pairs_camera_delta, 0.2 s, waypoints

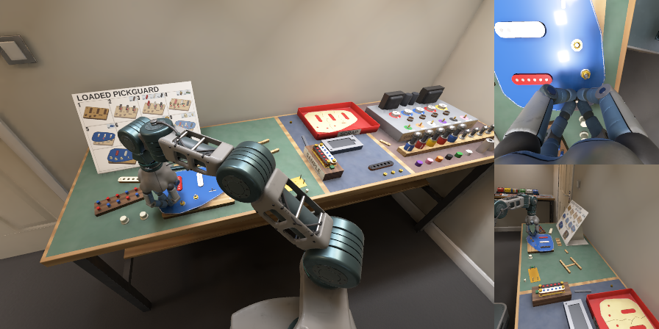R -262 116 702, 0 72 70, -52 59 -61, 9, tips 0 -13 157, 14 0 157, 0 15 157, -15 0 157. Base. Head -3 44. Camera 614, 0 -72 -69

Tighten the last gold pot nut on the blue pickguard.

position x=+0 y=+2 z=+3 rotation rx=+0.0 ry=+22.0 rz=+21.2 grip=-9 thumb thumb_x=+0 thumb_y=+4 thumb_z=-2 index index_x=-7 index_y=+0 index_z=-3 middle middle_x=+0 middle_y=-9 middle_z=-4 ring ring_x=+8 ring_y=+0 ring_z=-4 | head pan=+0.1 tilt=+0.0
